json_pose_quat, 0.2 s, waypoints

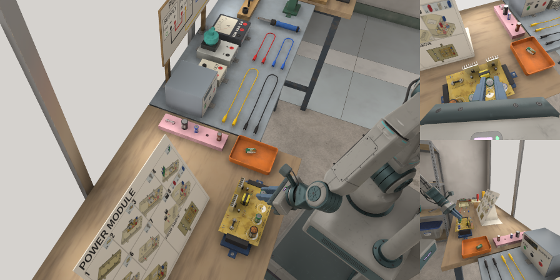R 308 304 116, 68 4 -74, 6 -100 0, 17. Camera 115 844 1140, 35 -46 -82, -76 -65 5
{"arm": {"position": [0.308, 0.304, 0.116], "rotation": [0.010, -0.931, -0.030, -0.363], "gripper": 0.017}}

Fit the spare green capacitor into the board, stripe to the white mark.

{"arm": {"position": [0.295, 0.309, 0.089], "rotation": [0.009, -0.933, -0.026, -0.359], "gripper": 0.000}}
